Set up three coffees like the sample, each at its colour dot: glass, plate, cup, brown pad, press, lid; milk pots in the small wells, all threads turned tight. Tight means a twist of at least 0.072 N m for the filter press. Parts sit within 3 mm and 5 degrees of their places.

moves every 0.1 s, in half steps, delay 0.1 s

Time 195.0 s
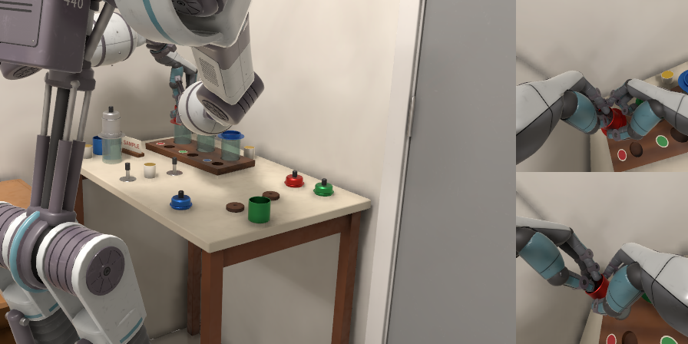C517 R442615768441537572578500563031t521521653i523588655m509556579e485566608 L441605769499600500424499434001t522452652i534431655m508432653e352556664

L501502506498580498500
L501502506498582498500
L501502506498584500500
L501502506498572500500
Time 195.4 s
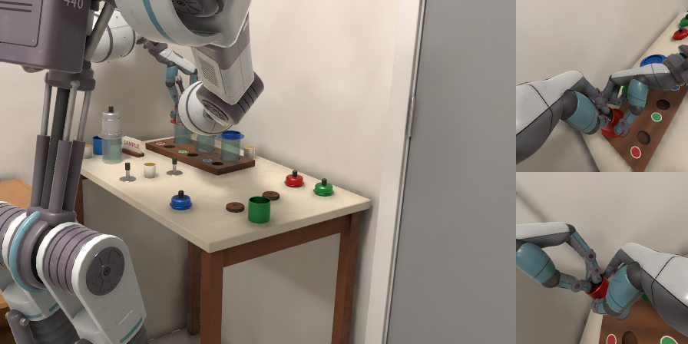C517 R442615769441537572578500563030t522521653i523588655m509556579e485566608 L441605770500600501402500478001t522453653i534431655m508432653e361553668

L504502503498542502500
hold
hold
L500502502
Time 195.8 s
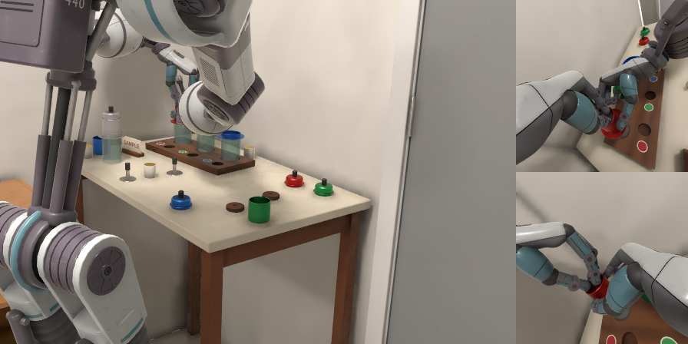C517 R442615769441537572578500563030t522521653i523588655m509556579e485566608 L441605770500600500400500504001t522453653i534431655m508433653e374546672

Lt501490497
Lt500493498i499505498m500503499
L502502500t500495499i499503499m501501500
L504502499t500501499i499498499m501496500
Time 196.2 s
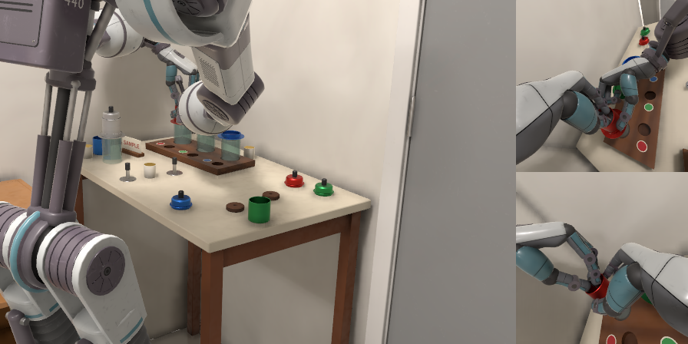C517 R442615769441537572578500563030t522521653i523588655m509556579e485566608 L441605770500600500400500504001t522453653i534431655m508433653e374546673

L504500501t499505500i500495500m501493501
L504498501500498500500t499506500i500494500m500492501
L502494500500472500500m500494501
L498494500500440500500t500503500m500498500
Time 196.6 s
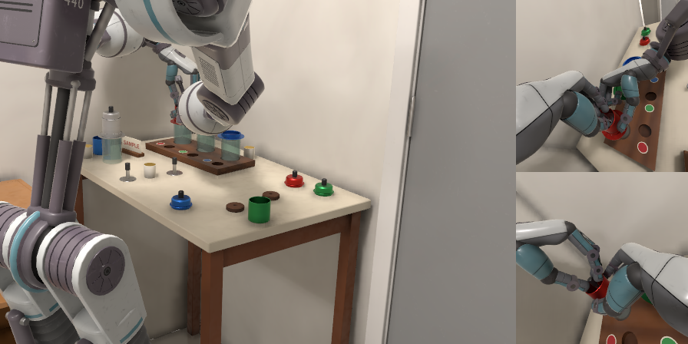C517 R442615769441537572578500563030t521521653i523588655m509556579e485566608 L442604770500600500400500502013t521459653i534426654m509425654e374546673

L496492497500420500500t500500501
L499494496502412498500t500499500e427562454
L503496496502410498500e469584448
L504500499502410498500e504596446
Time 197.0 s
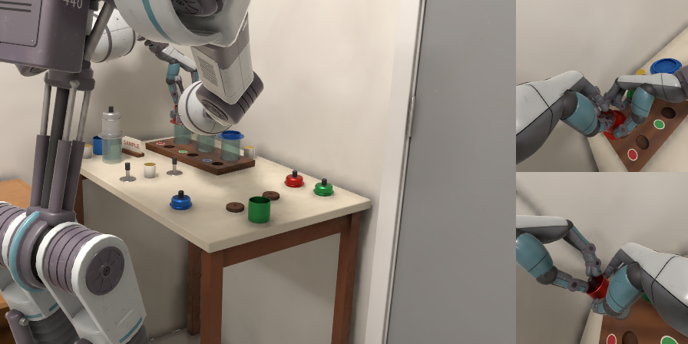C517 R442615769441537572578500563030t521521653i523588655m509556579e485566608 L441603769499600499414499450015t521460653i534424655m509424654e359555666

L502498502502408500500e516574458
L500500502502408500500
L500498502504406503500
L500502500504400503500
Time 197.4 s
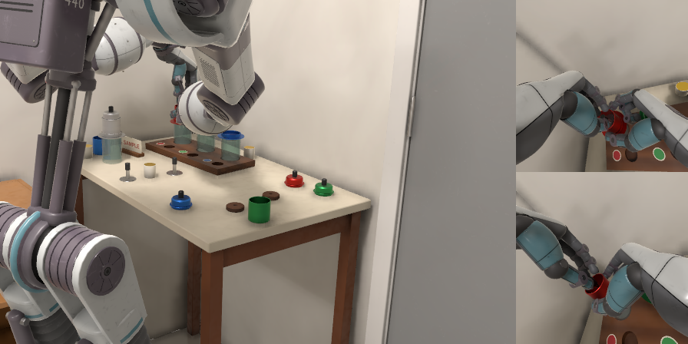C517 R442615769441537572578500563031t521521653i523588655m509556579e485566608 L442602769501600499460499409014t521459653i534424655m509424654e361570658

L502502500502392502500
L504502503502382502500
L504502503501376504500
L504504503501372504500e645474520
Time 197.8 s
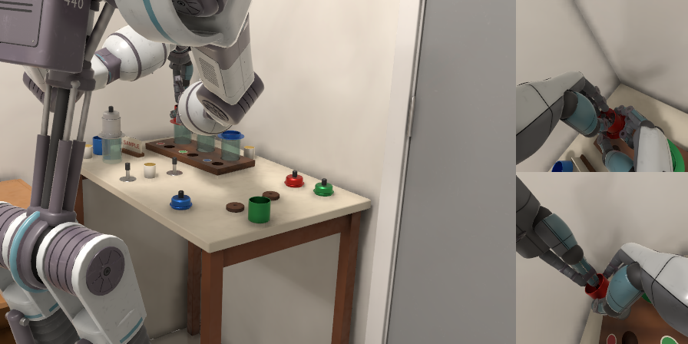C517 R442615769441537572578500563031t521521653i523588655m509556579e485566608 L442603769502600499534498406014t521459653i534424655m509424654e375575656

L504504503501380506500
L502502500501420506500
L502500498
hold
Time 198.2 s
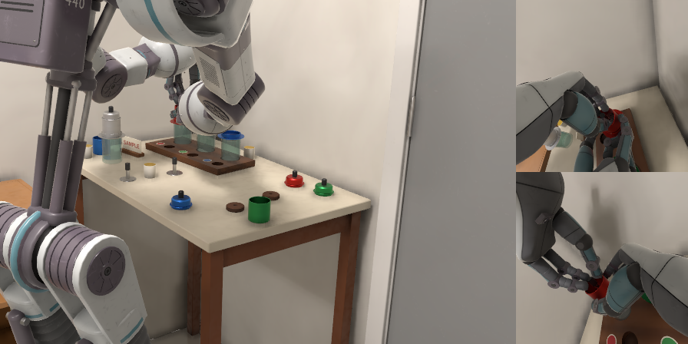C517 R442615769441536572578500563031t522521653i523588655m509556579e485566608 L442604769501600500585499448014t521459653i534424655m509424654e400569660

Rt497514498
hold
hold
hold
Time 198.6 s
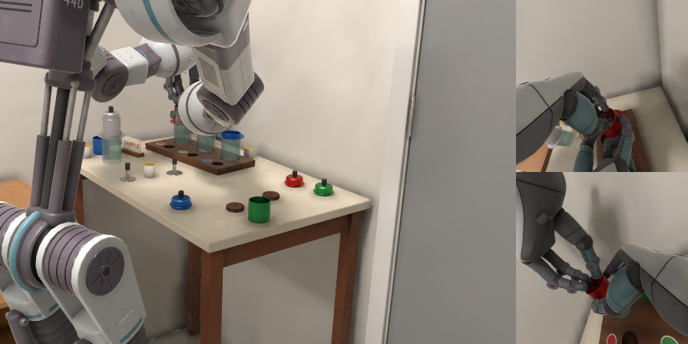C517 R442615769441537572578500563030t521521653i523588655m509556579e485566608 L442603769500600500585500448014t521459653i534424655m509424654e401568660

L499502504
L499502504
hold
hold
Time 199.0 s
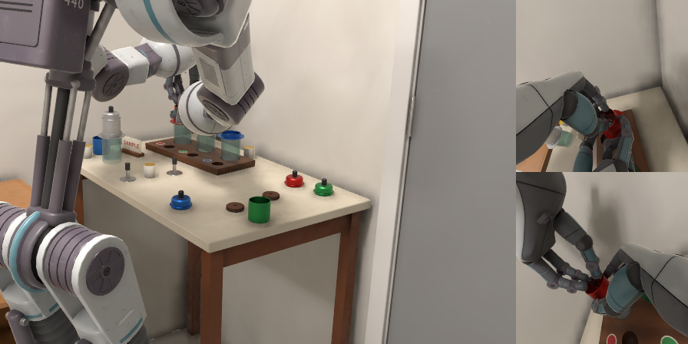C517 R442615769441537572578500563031t521521653i523588655m509556579e485566608 L442604769500600500585500448014t521459653i534424655m509424654e401568660

L500506500t500499500i500502500m500502500
L500510500t500496500i500505500m500505500
L500510500
L500506500t500496500i500505500m500505500
Lt500496500i500505500m500505500
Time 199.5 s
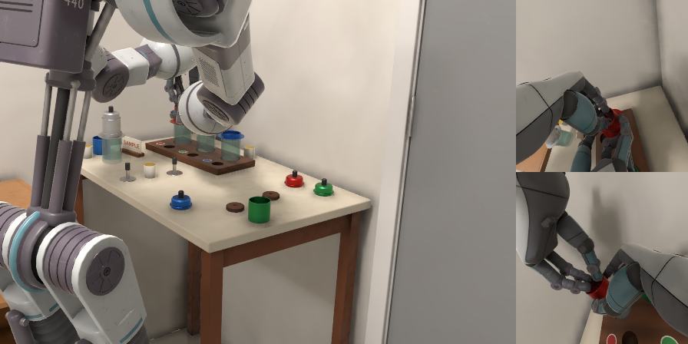C517 R442615769441537572578500563031t521521653i523588655m509556579e485566608 L442605769500600500586500448007t521456653i534429655m509428654e401568660

L502504500t500501500i500501500m500501500
Lt500495499i499502499m500502499
L502504500500508500500t501490496i498504497m499504497
L500504500500548500500t501486495i498506497m499506496
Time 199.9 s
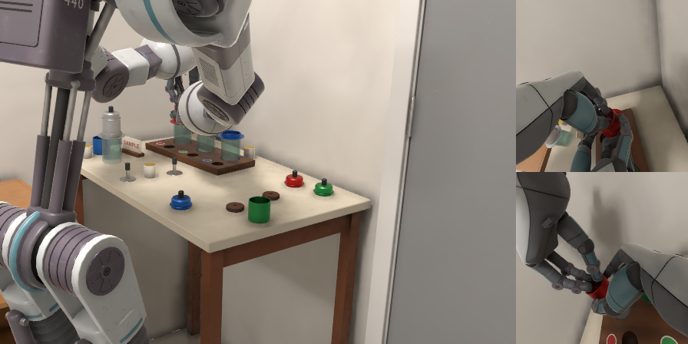C517 R442615769441537572578500563031t521521653i523588655m509556579e485566608 L442605769500600500585500448005t521455653i534430655m509430655e402568660

L498504500498594500500t501488496m499506497e385542481
L494502497498620498500t501488496i499507498
L494502499498626498500
L496502501499620496500e374500489
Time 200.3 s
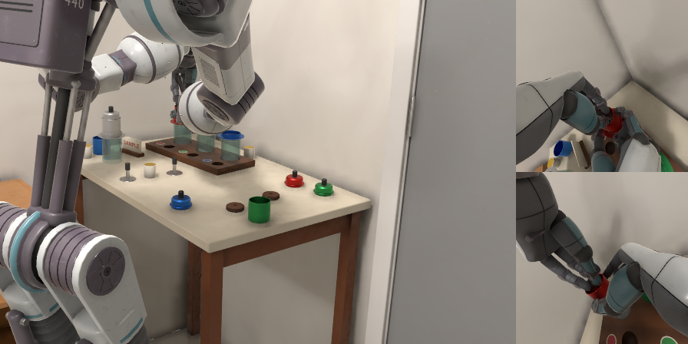C517 R442615769441537572578500563031t521521653i523588655m509556579e485566608 L442605769499600499538500408002t522453652i533430654m508431654e384574657

L498502502499614496500
L498502502499606496500
L497502504499598496500
L497502506499592496500
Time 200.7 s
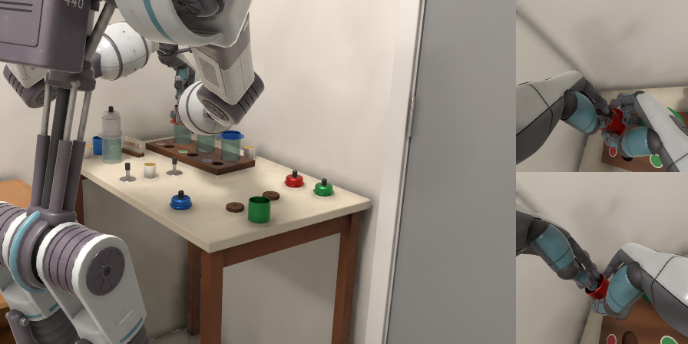C517 R442615769441537572578500563031t521521653i523588655m509556579e485566608 L441605769498600500463499407001t522453652i534431654m508431654e363572656

L499502506497590495500
L499502506496590497500e510452534
L499502506498588498500
L501502506498588498500
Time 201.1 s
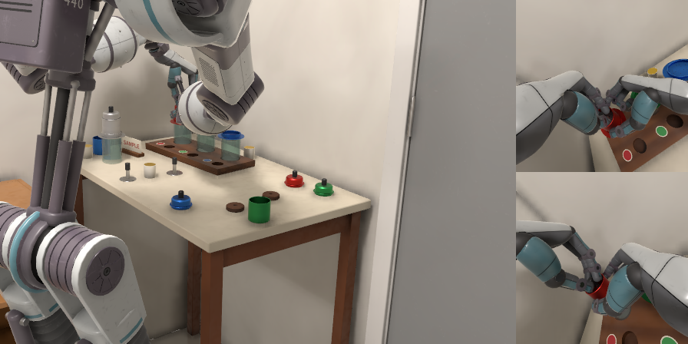C517 R442615769441537572578500563030t521521653i523588655m509556579e485566608 L441605769499600501412499453001t522453652i534431654m508432653e362562663

L501502506496590497500
L503502507496580499500
L503500507498550500500
hold
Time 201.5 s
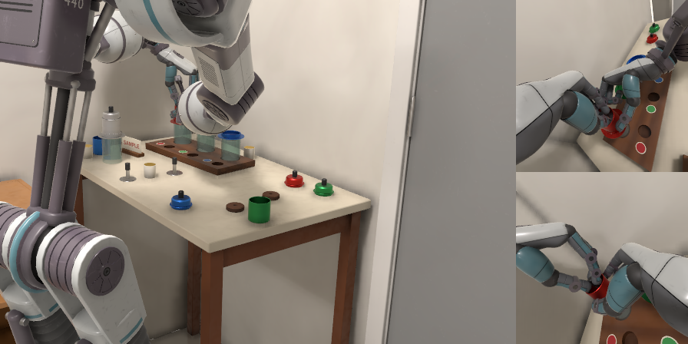C517 R442615769441537572578500563030t521522653i522588655m509556579e485566608 L441605770500600500400500500001t523453652i534431654m508432653e374553670

hold
hold
Rt499513498
hold
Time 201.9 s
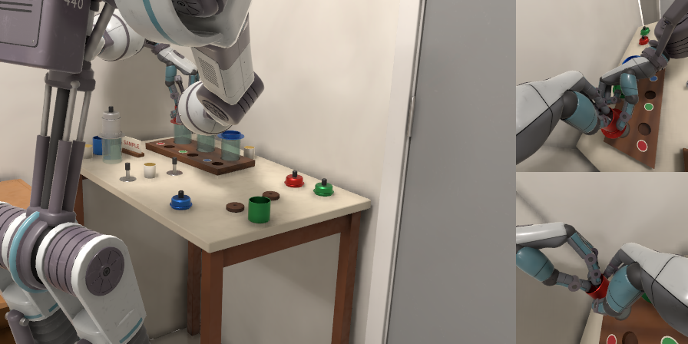C517 R442615769441537572578500563030t521522653i523589655m509556579e485566608 L441605770500600500400500504001t523453652i534431654m508432653e377550671

L504502501t500494498i499502499m500501499
L506502501t499502500i500497500m501496501
L506500501t499506501i500494500m501493501
L504496501500490500500t498506501m501492501
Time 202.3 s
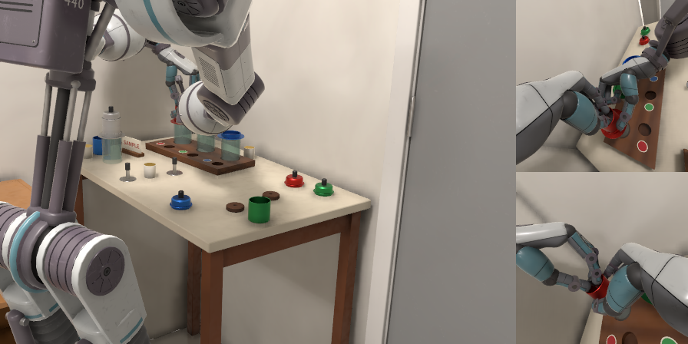C517 R442615769441537572578500563030t521522653i523589655m509556579e485566608 L441605770500600500400500504005t523455653i534429654m509430653e378550671

L502494500500460500500t498505501
L500492498500430500500m500498500e439574456
L501492496500414500500t500501500e462600440
L500492498502408498500t500499499m500501500e500612431
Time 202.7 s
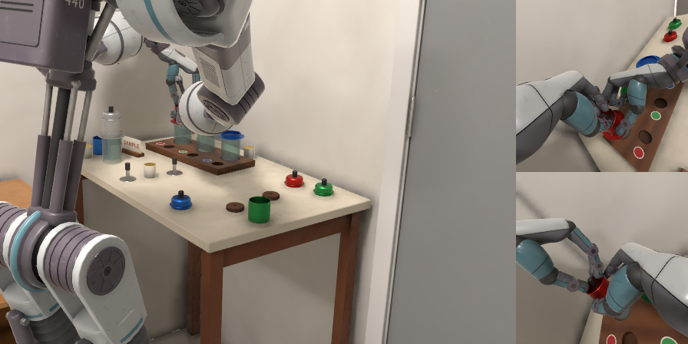C517 R442615769441537572578500563030t521522653i523589655m509556579e485566608 L442604770499600499404499472016t521461654i534425654m509424654e371557667

L500498500502404500500e512600433
L500498500502400500500t500499500
L498498500502398500500
L500500500502396500500
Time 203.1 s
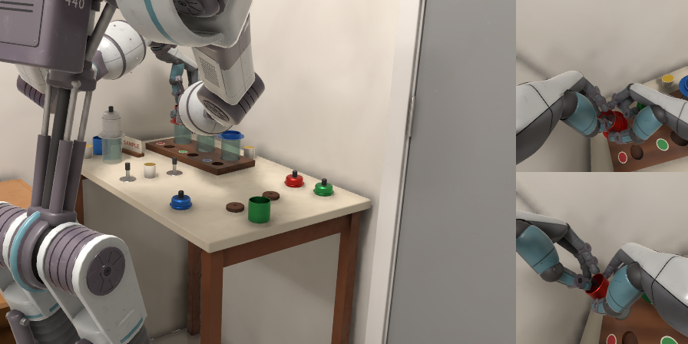C517 R442615769441537572578500563030t521521653i523588655m509556579e485566608 L442603769501600499449499414015t521459653i534425654m509425654e372578654

L500502500502392502500
L504502499501388504500
L504504499501380504500
L504504501501376504500
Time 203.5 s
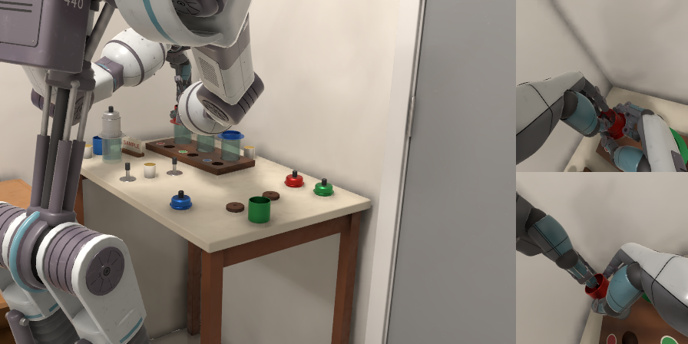C517 R442615769441537572578500563030t521521653i523588655m509556579e485566608 L441603769502600499513499401014t521459653i534425654m509425654e381582651

L504504501501378504500e624458520
L506504501501386504500e605432537
L504504501501418506500
L500502500499460506500
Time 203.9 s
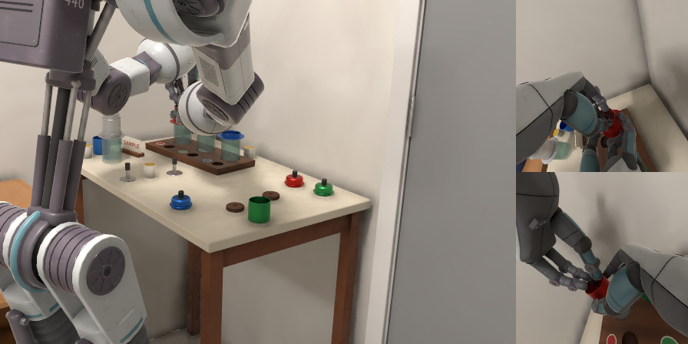C517 R442615769441537572578500563030t521521653i523588655m509556579e485566608 L442604769502600500581499441014t521459653i534425654m509425654e404576654

hold
hold
hold
hold
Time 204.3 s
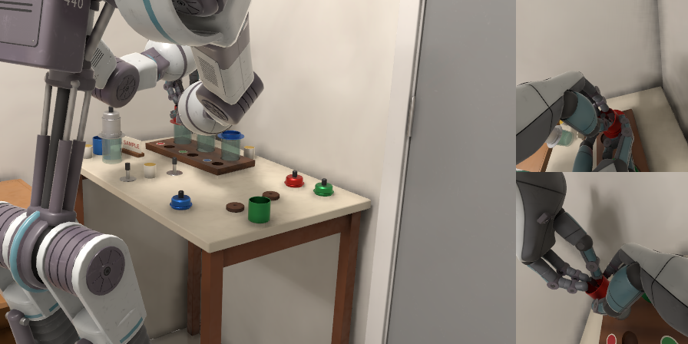C517 R442615769441537572578500563030t521521653i523588655m509556579e485566608 L442604769500600500586500449014t521459653i534425654m509425654e409571656

Le484494509
Le473490515
Lt500499500e470488517
L500504502t500495500i500503500m500504500
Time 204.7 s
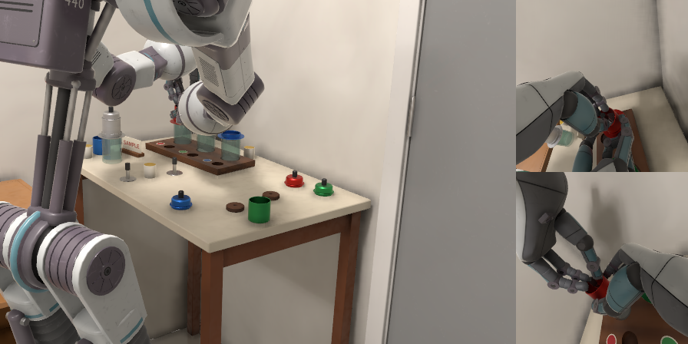C517 R442615769441537572578500563030t521521653i523588655m509556579e485566608 L442604769499600500586500449014t521459653i534425654m509425654e406570658

L502506502i500504500
L502510500t500495500i500504500m500505500e491498503
Lt500495500i500504500m500505500e487496504
L500504502t500499499i499500500m499500500
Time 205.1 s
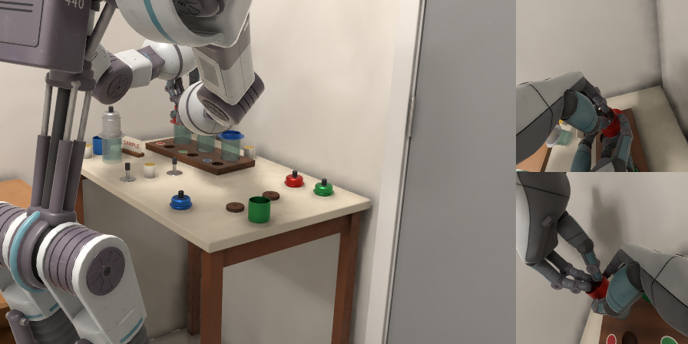C517 R442615769441537572578500563031t521521653i523588655m509556579e485566608 L442605769500600500586500449006t521455654i534428654m509429654e404569659

L502504500t501494498i499502499m499501499e489496506
Lt501488495i499504498m499503497e489496506
L500504500500502500500t502486495i499506497m500506497
L500502500500532500500t501491497i499505498m500504498e468524486
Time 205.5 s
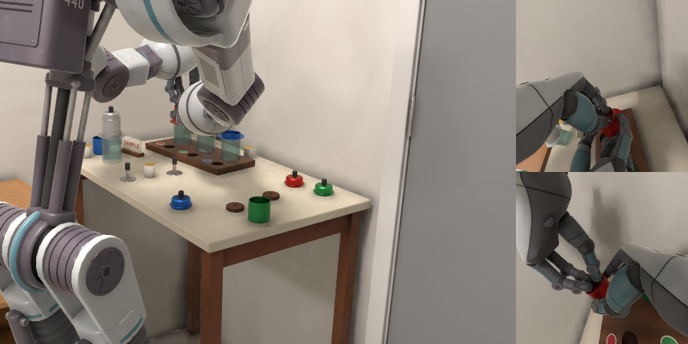C517 R442615769441537572578500563030t521521653i523588655m509556579e485567608 L443605769500600500586500449003t521452652i533428654m508430653e401568660

L498502500498574500500t501493498i499504499m500503499
L494502499498608498500t501492498
L494502499498622498500t501491497i499505499m500503499
L494502501500622498500t501489496m500504498
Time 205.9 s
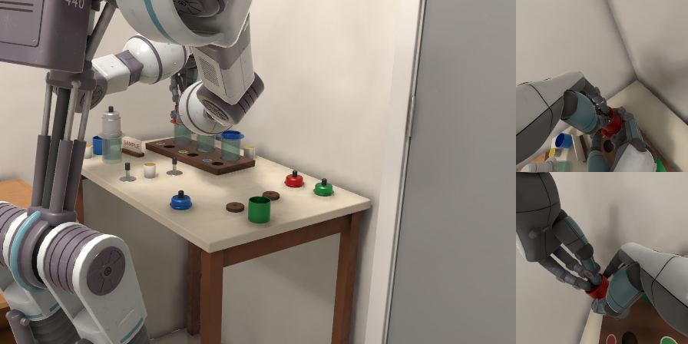C517 R442615769441537572578500563030t521522653i523588655m509556579e485566608 L442605769499600499538500407002t522452652i533428654m508430653e382576656

L496502501499618496500i499506498e383494495
L497502504499610496500
L497502504499602496500
L499502504499594496500
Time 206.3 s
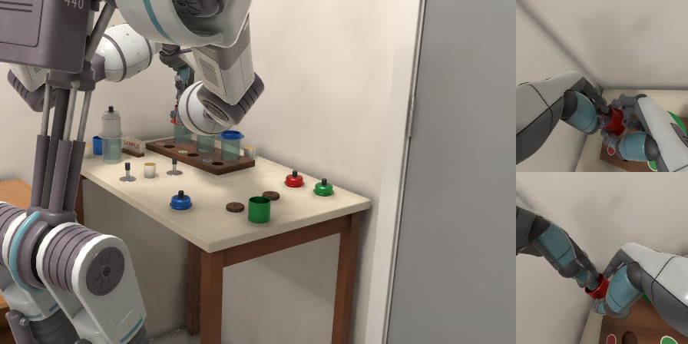C517 R442615769441537572578500563030t521522653i523588655m509556579e485566608 L441605769498600500471499404002t522452652i533429654m508431653e366574655

L499502506497592495500
L501502506497590495500
L499502506498588498500
L501500506498586498500
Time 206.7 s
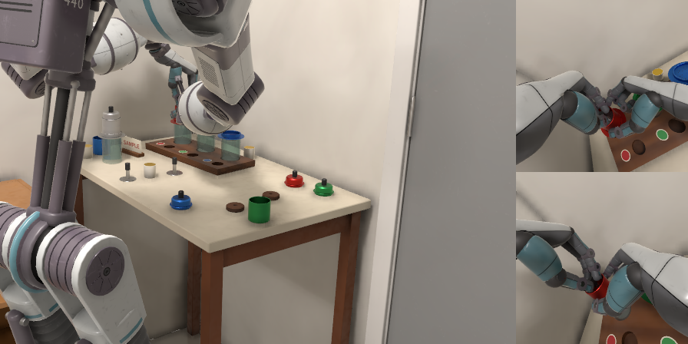C517 R442615769441537572578500563030t521522653i523588655m509556579e485566608 L441605769499600500420499440002t522452652i533429654m509431653e361567660

L501500506498588498500
L503502507496588499500
L503500505498566500500
L504500503498534500500
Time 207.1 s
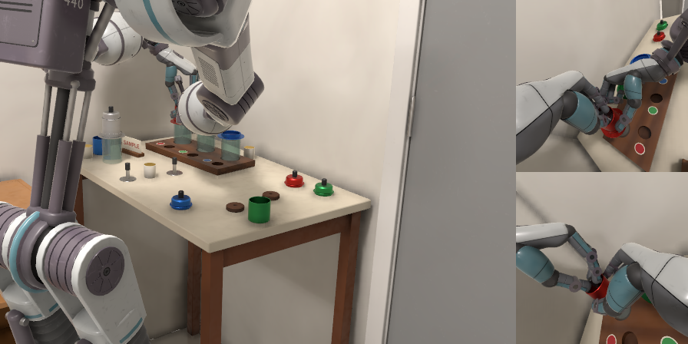C517 R443615769441537572578500563030t521522653i523589655m509556579e485566608 L441605770500600500400500499002t522452652i534429654m509431653e376553670

hold
hold
hold
hold
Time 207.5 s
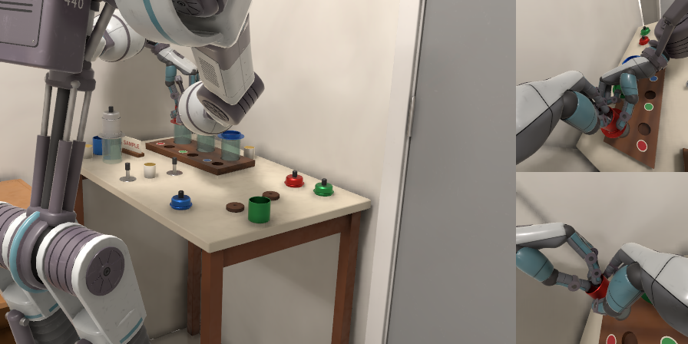C517 R442615769441537572578500563030t521522653i523589655m509556579e485566608 L441605770500600500400500504002t522452652i534429654m509431653e378551671

L506502501t500490497i499505498m500502499
L508502501t500496499i500502500m500501500
L506500499t500501500i500499500m500499500
L506496501500494500500
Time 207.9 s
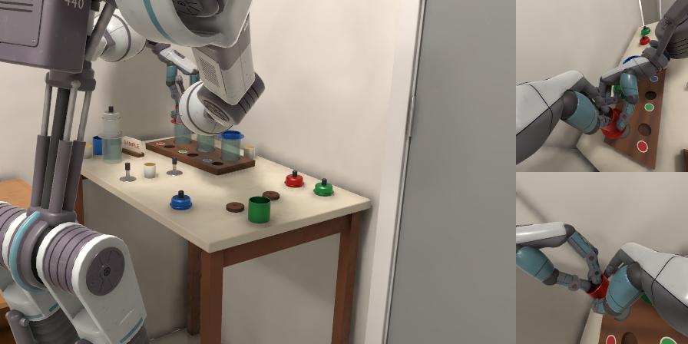C517 R443615769441537572578500563030t521522653i523589655m509556579e485566608 L442605770500600500400500504003t522453653i534429654m509431653e379551671

L504494501500466500500i500498500
L504492499500434500500t500499499m500498500e445576455
L501492496500414500500t500499499i500498500m500498500e463606436
L499492496502406498500t501498499i500499500m500498500e490608431
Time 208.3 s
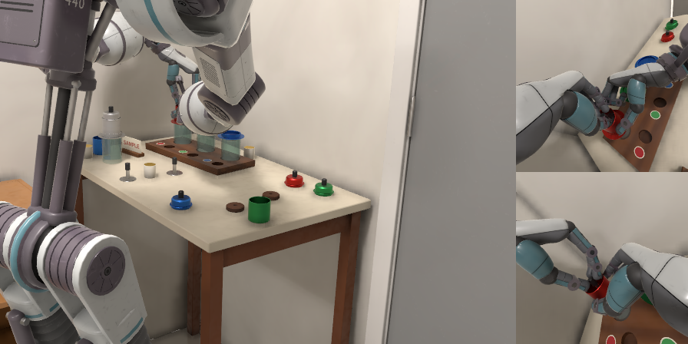C517 R443615769441537572578500563030t521522653i523589655m509556579e486566608 L442604770499600499403499474009t521457653i534427654m509430653e373558667

L498496500502402500500e493588438
L500500500502400500500
L500502500502400500500
L500502498502398500500
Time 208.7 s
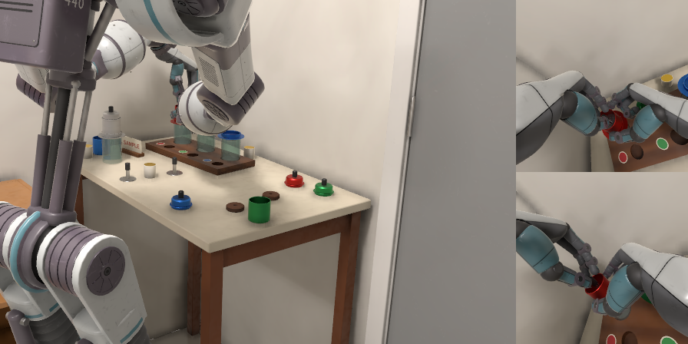C517 R442615769441537572578500563030t521522653i523589655m509556579e485566608 L442603769500600499441499420008t522455652i534426654m509428653e371575656

L500500500502392502500
L502502500501388504500t500502501m500499501
L504502501501382504500t499503501i500499500m500498501
L502506500501376504500t499503501m500497501
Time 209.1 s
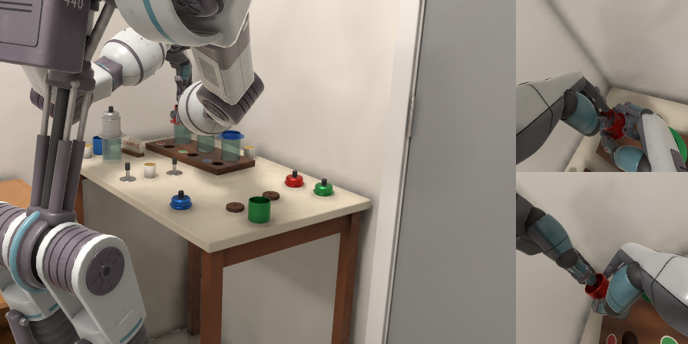C517 R442615769441537572578500563030t521522653i523589655m509556579e485566608 L442603769502600499511499401009t522456653i534426654m509428653e381582651

L502504500501378504500t499502500
L504506501501384506500t500502500e614438531
L504504501501414506500
L500502502501456506500
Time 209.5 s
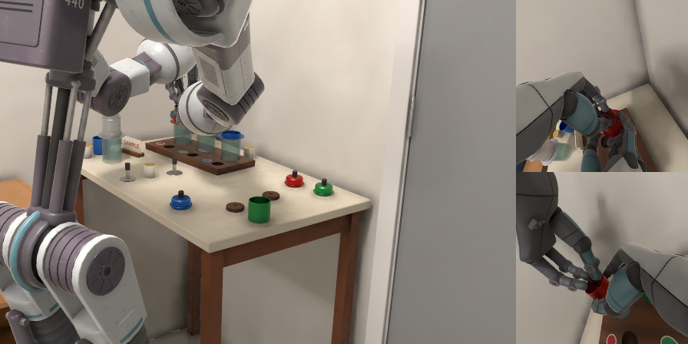C517 R442615769441537572578500563030t521522653i523588655m509556579e485566608 L442604769502600500580499440013t521459653i534425654m509425654e404576654

hold
hold
hold
hold
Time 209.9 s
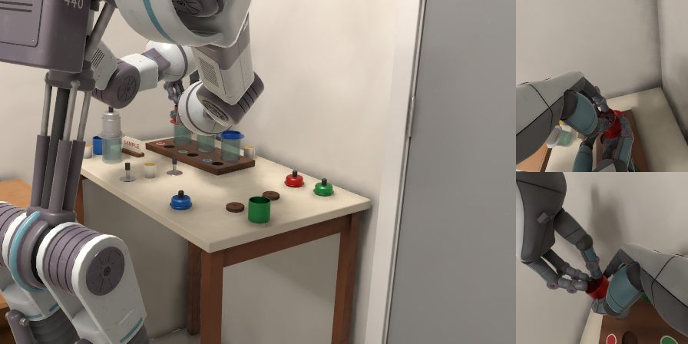C517 R442615769441537572578500563030t521522653i523588655m509556579e485566608 L442604769500600500586500449014t522459653i534425654m509425654e409572656

hold
Le493496505
Le482492511
Le475490514
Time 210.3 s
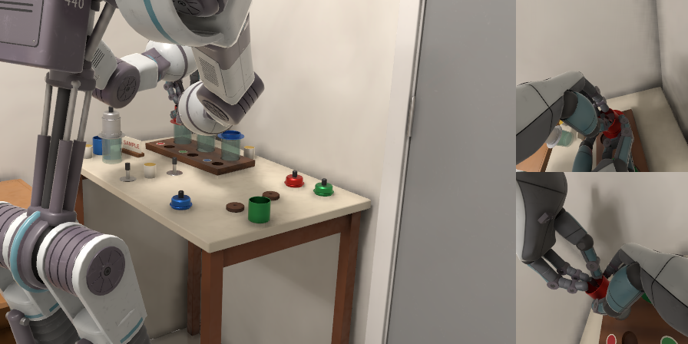C517 R442615769441537572578500563030t521522653i523588655m509556579e485566608 L442604769500600500586501449014t522459653i534425654m509425654e409571656

Lt500498500i500501500m500501500e475490514
L500506500t500495500i500504500m500504500
L502508500e484494507
L502510500t500496500i500504500m500504500e486494508
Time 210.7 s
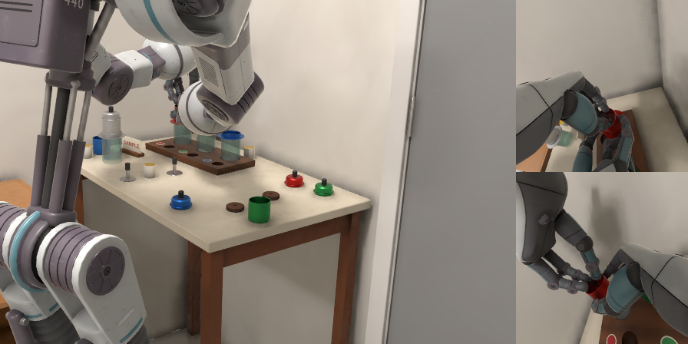C517 R442615769441537572578500563030t521522653i523588655m509556579e485566608 L442604769499600500586501449009t522457653i534427654m509427654e404570658

L500506502t500496500m500504500e486492508
Lt500501500i500499500m500504500e493496505
L502504500t500499500i500501500m500499500
Lt500494498i499503499m500501499
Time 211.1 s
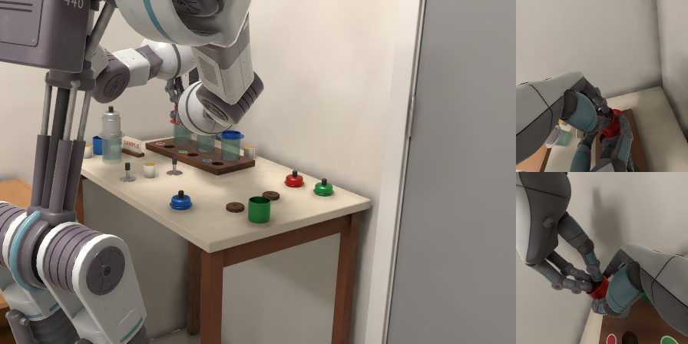C517 R442615769441537572578500563030t521522653i523588655m509556579e485566608 L442605769499600500586501449006t522456654i534429655m509431655e402569660

L504502501498510500500t501489497i499505499m500503498
L502502500498550500500i499505498e450534483
L498502500498590498500i499506498m500505498
L492502499500614498500t501491497
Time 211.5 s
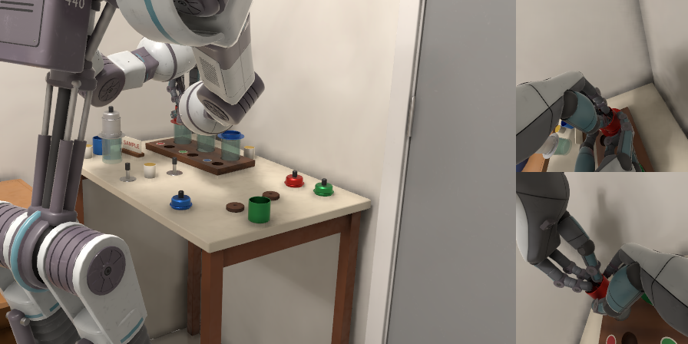C517 R443615769441537572578500563030t521522653i523588655m509556579e485566608 L443605769499600499573500431002t522453653i534430654m509431654e399571659

L492500499500622498500t501489496i499506498
L496502499498620498500t501488496m500505498
L498502502498616498500t501488496i498507498
L497500504499608496500
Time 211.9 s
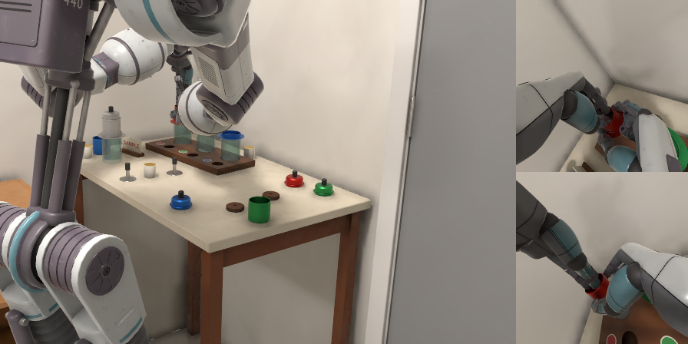C517 R442615769441537572578500563030t521522653i523588655m509556579e485566608 L442605769498600500490499401001t522452653i534430654m509431654e370576654

L497500504499598496500t501488496
L497502504497592495500
L499502506497590495500
L499502506497590495500
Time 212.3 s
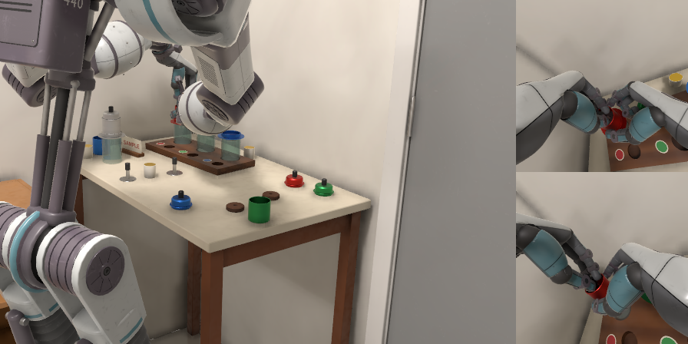C517 R442615768441537572578500563030t521522653i523588655m509556579e485566608 L441605769499600500431499428001t522452653i534430655m509431654e362569658

L499500506498590498500
L499500506498590498500
L501500506496588499500
L503500507496580499500
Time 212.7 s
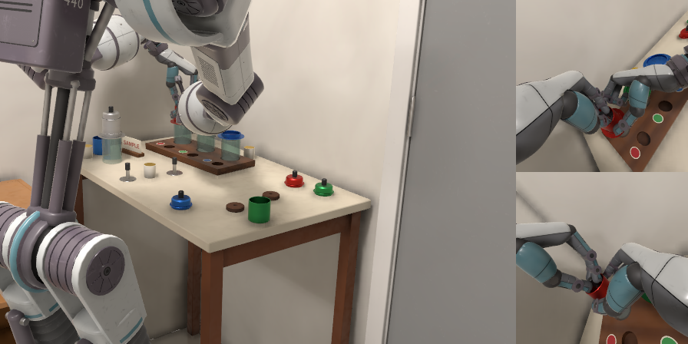C517 R442615769441537572578500563030t521522653i523588655m509556579e485566608 L441605770500600501403500474001t522453653i534430655m509431654e367562664

L503500505498550500500
L502500502498520500500
hold
hold
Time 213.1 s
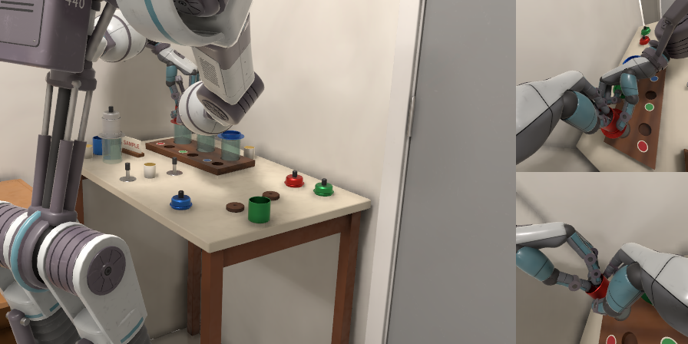C517 R442615769441537572578500563030t521522653i523589655m509556579e485566608 L441605770500600500400500504002t522453653i534430655m509431654e379552671

Li499506498
L506500501t500494498i499503499m500502499
L508500501t500501500i499500500m500499500
Li500499500
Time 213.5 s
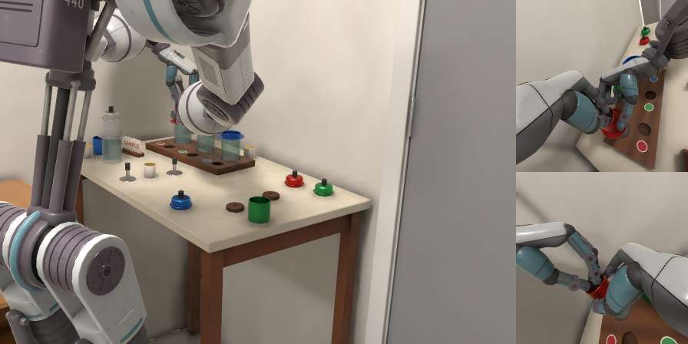C517 R443615769441537572578500563030t521522653i523589655m509556579e485566608 L442605770500600500400500504003t522454653i534430655m509431654e380551671

L504496501500494500500
L502494500500466500500t500499500i500499500m500498500
L502490498500434500500t500499499i500498500m500498500e443580455
L501490496502414500500t500501499i500496500m500496500e465608437
